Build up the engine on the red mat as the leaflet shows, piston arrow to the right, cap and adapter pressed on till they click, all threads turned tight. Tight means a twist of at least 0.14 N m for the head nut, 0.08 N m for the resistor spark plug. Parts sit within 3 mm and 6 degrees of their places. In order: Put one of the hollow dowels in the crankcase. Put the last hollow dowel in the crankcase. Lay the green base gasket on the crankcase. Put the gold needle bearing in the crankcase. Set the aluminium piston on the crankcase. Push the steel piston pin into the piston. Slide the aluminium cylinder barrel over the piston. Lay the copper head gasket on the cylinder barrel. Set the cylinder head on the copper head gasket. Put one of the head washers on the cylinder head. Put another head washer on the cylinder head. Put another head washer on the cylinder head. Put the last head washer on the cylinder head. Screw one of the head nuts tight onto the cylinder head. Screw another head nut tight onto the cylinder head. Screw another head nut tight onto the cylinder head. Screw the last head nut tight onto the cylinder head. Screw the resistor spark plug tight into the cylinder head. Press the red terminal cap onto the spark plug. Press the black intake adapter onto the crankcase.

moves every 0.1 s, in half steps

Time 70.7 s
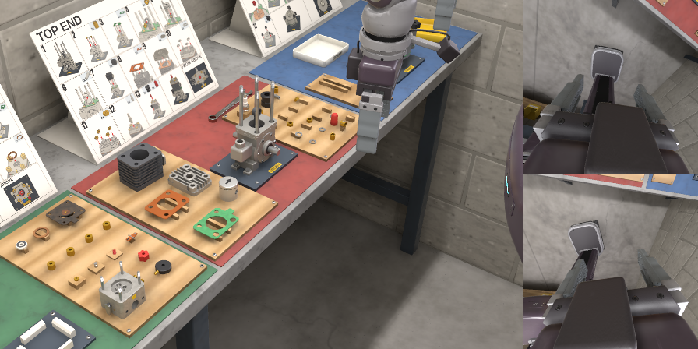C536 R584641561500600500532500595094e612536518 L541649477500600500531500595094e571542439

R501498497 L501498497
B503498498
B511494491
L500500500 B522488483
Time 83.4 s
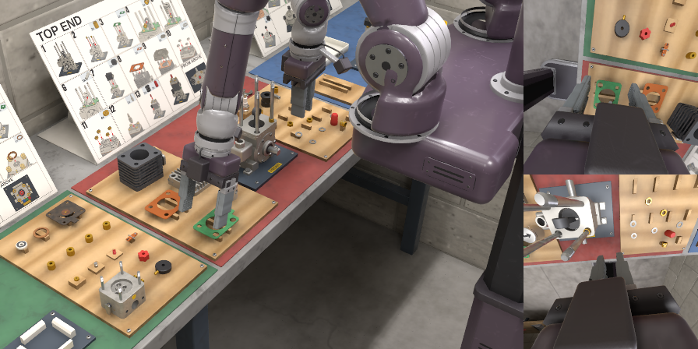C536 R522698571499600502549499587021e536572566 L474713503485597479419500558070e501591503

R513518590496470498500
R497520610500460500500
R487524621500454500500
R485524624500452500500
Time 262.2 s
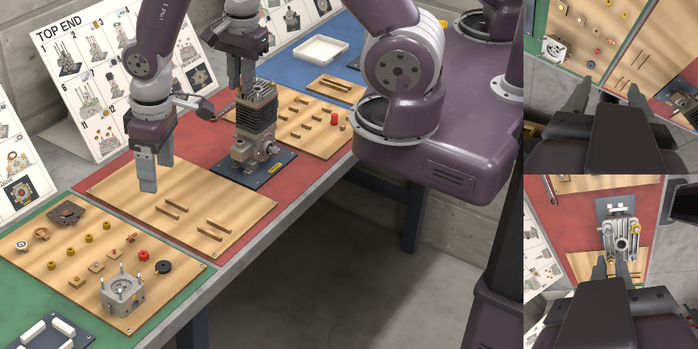C536 R490682565500600500591500459019e539574558 L455688499500600500526500596068e488569490

R503498501500384500500
R503498501500384500500
R503498501500384500500
R503498501500384500500
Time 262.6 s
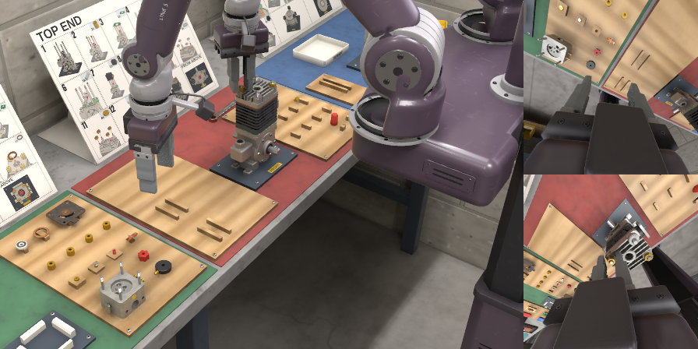C536 R490682565500600500590500544019e539574558 L455688499500600500526500596068e488569490

R504498500500384500500
R504498500500384500500
R503498501500384500500
R503498501500384500500
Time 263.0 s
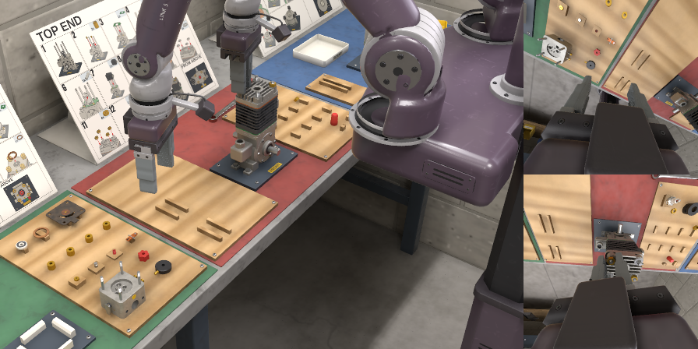C536 R490682565500600500524500597019e539574558 L455688499500600500526500596068e488569490

R503498501500384500500
R503498501500386500500
R503498501501386502500
R503500501501384502500
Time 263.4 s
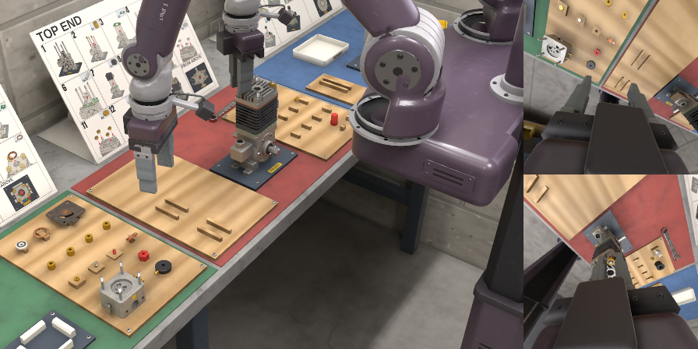C536 R490682565500600499442500581019e539574558 L455688499500600500526500596068e488569490

R503500501500384500500
R503498501500384500500
R503498501501384502500
R504498500501384502500
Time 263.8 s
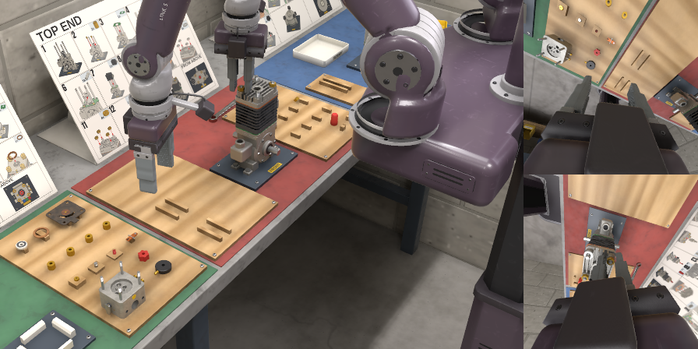C536 R490682565500600499400500507019e539574558 L455688499500600500526500596068e488569490

R504498500500384500500
R503498501500392500481
R503498501501434502500
R503498501501476502500
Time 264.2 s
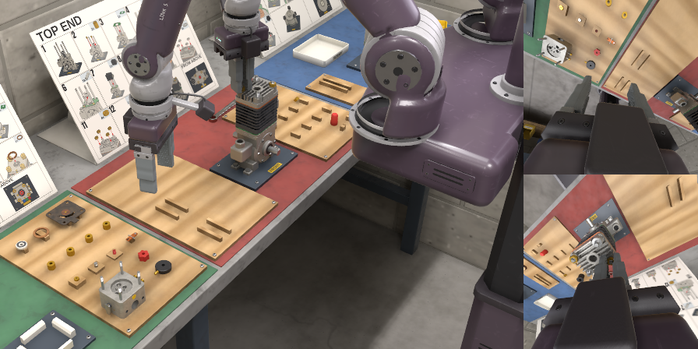C536 R490682565500600500415500447012e539574558 L455688499499600500526500596068e488569490

hold
R503498501500508500500
R503498501500548500500
R503498501500588500500
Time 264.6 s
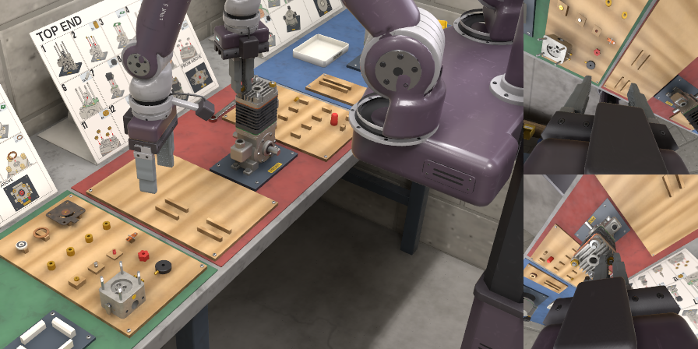C536 R490682565500600500405500469012e539574558 L455688499500600500526500596068e488569490

R503498501500606500500
R503498501500610500500
R503498501500610500500
R503498501500610500500
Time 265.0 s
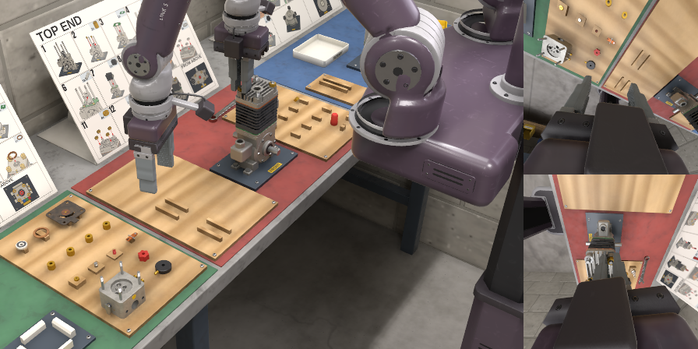C536 R490682565500600500413500548012e539574558 L455688499500600500526500596068e488569490

R503498501498610501500
R503498501498610501500
R503498501500610500500
R503498501500610500500
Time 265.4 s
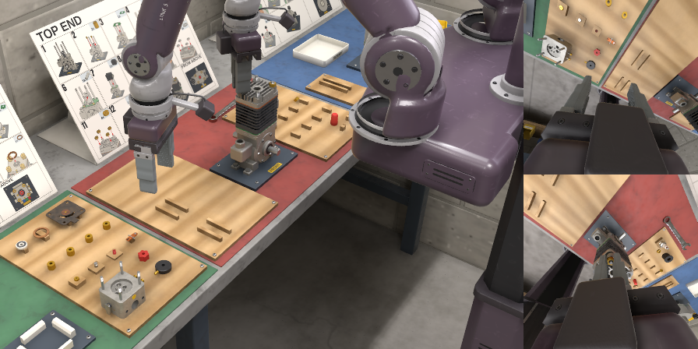C536 R490682565500600500477500597012e539574558 L455688499500600500526500596068e488569490

R503498501500610500500
R503498501500610500500
R503498501498610501500
R503498501498610501500
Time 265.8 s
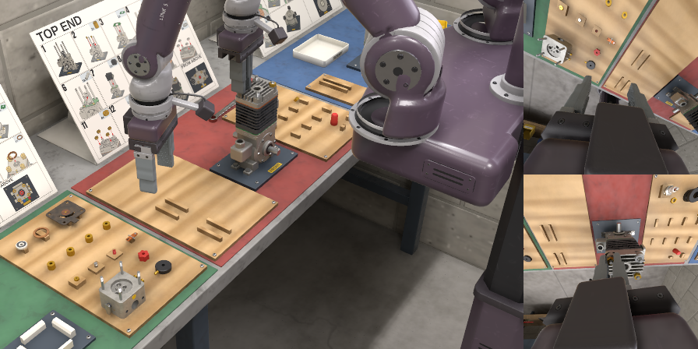C536 R490682565500600500556500583012e539574558 L455688499499600500526500596068e488569490

R503498501500610500500
R503498501500610500500
R503498501500610500500
R503498501500608500500
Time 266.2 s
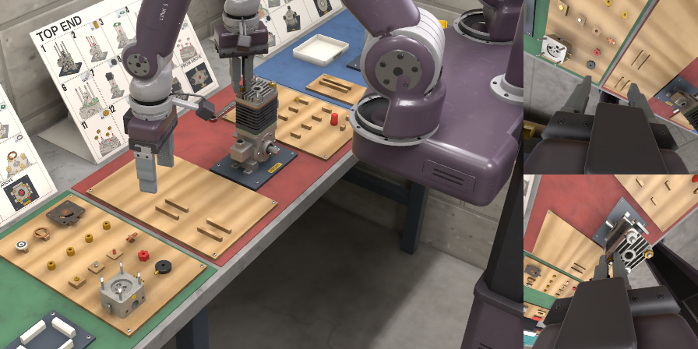C536 R490682565501600500599500515012e539574558 L455688499499600500526500596068e488569490

R503498501500604500500
R503498501500596500500
R503498501500584500500
R503498501501568502500
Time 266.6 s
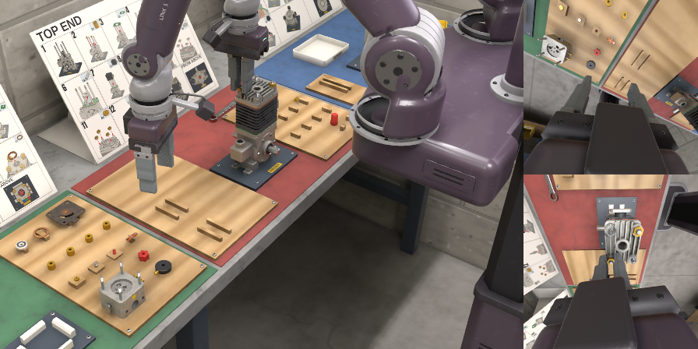C536 R490682565501600500587499451014e538575558 L455688499499600500526500596068e488569490

R502498499501540502500
hold
hold
hold
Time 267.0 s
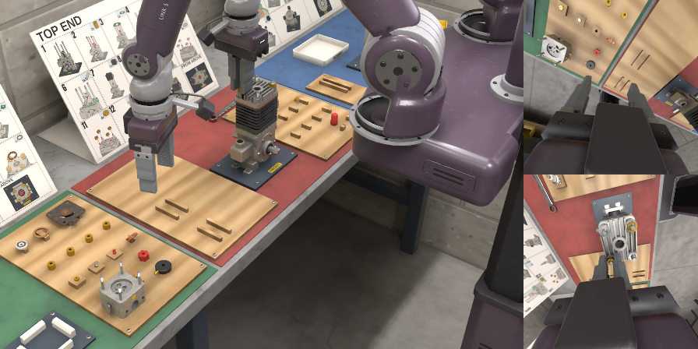C536 R490682565501600500581500441014e539574558 L455688499499600500526500596068e488569490

R503498501498500501510
R503498501498500501508
hold
hold
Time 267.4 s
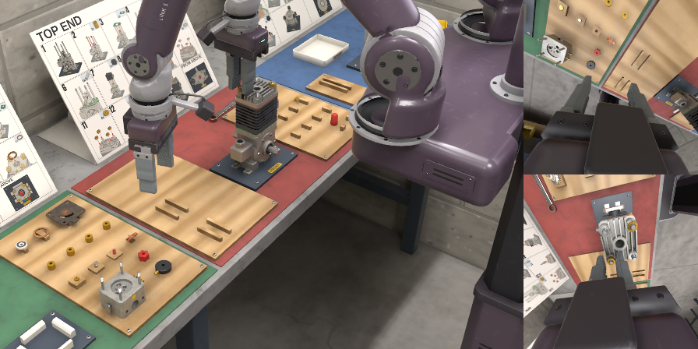C536 R490682565500600499581499441022e539574558 L455688499500600500526500596068e488569490

R503490501
R503474501500498500500
R506464513500486500500
R510460531500466500500
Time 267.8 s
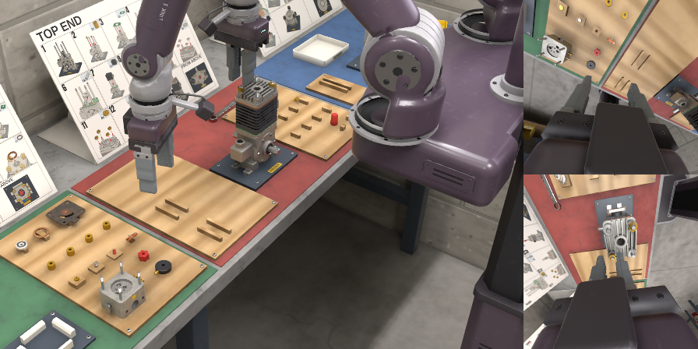C536 R491676567500600499585500448022e540572559 L455688499500600500526500596068e488569490

R516472556500442500503
R520492582500416500500
R520514593500400500500
R520532589503394501500
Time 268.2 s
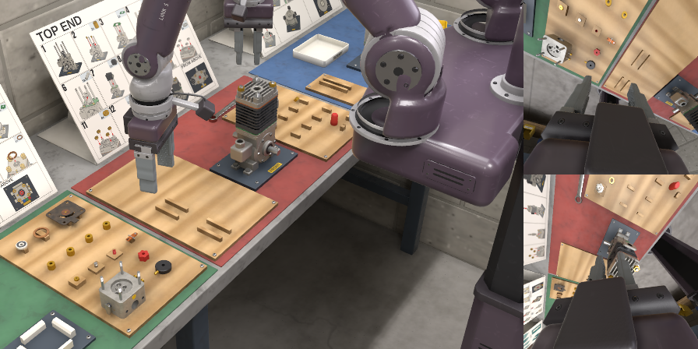C536 R494676584500600499600500510025e543571567 L455688499499600500526500596068e488569490

R518550578503394501500
R516566568502394499500
R516576561502394499500
R514582557501394502500
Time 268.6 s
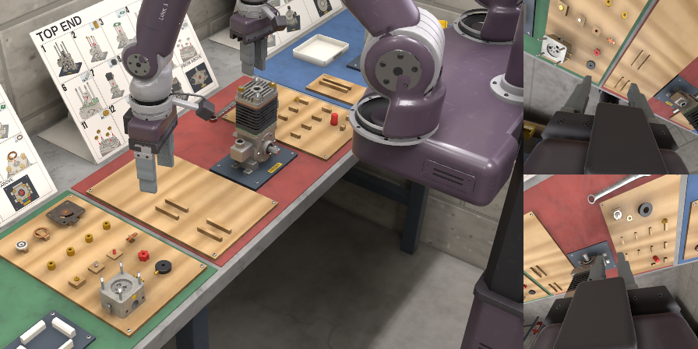C536 R497691599501600499563500578025e540581577 L455688499499600500526500596068e488569490

R514584557501394502500
R514586557501394502500
R513584555501396502500
R513582551502404503500
